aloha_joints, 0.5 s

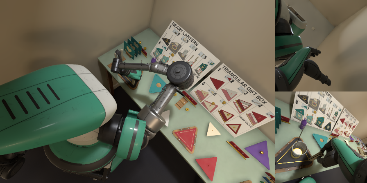R joints 128 27 -124 121 85 -95 154, 421 -141 130, 4 -3 -100, 40 -92 4, 1, tips 16 35 124, 16 58 125, 7 45 63, -10 43 56, -22 42 50. L joints -54 14 1 133 20 86 -73, 223 305 240, 53 65 54, 3 62 -78, 96, tips 15 12 123, 21 -106 124, 4 -106 125, -13 -107 122, -28 -104 102. Torso joints 235. Base. Camera -22 -181 945, 40 0 -92, 23 -97 10
[-0.948, 0.240, 0.025, 2.329, 0.351, 1.508, -1.278, 1.00, 0.015, 0.012, 0.123, 0.021, -0.106, 0.124, 0.004, -0.106, 0.125, -0.013, -0.107, 0.122, -0.028, -0.104, 0.102, 2.229, 0.468, -2.162, 2.119, 1.482, -1.662, 2.686, 0.01, 0.016, 0.035, 0.124, 0.016, 0.058, 0.125, 0.007, 0.045, 0.063, -0.010, 0.043, 0.056, -0.022, 0.042, 0.050, 0.235, 0.000, 0.000, 0.000]

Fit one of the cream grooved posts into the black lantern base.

[-0.948, 0.240, 0.025, 2.329, 0.351, 1.508, -1.278, 1.00, 0.015, 0.012, 0.123, 0.021, -0.106, 0.124, 0.004, -0.106, 0.125, -0.013, -0.107, 0.122, -0.028, -0.104, 0.102, 2.193, 0.455, -2.180, 2.112, 1.449, -1.644, 2.710, 0.02, 0.016, 0.034, 0.124, 0.016, 0.059, 0.125, 0.007, 0.045, 0.063, -0.010, 0.043, 0.056, -0.021, 0.041, 0.051, 0.235, 0.000, 0.000, 0.000]
